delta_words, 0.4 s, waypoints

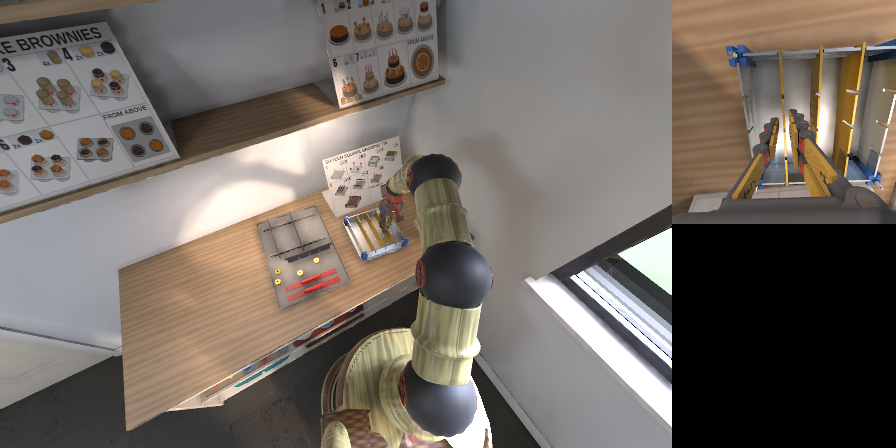R 237 991 661, 0 100 0, -93 0 -36, 16. Base. Camera 1866, 0 83 56, 100 0 0

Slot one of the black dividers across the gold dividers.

R left 1 up 44 near 1 ccw 2 close 3 B500500500
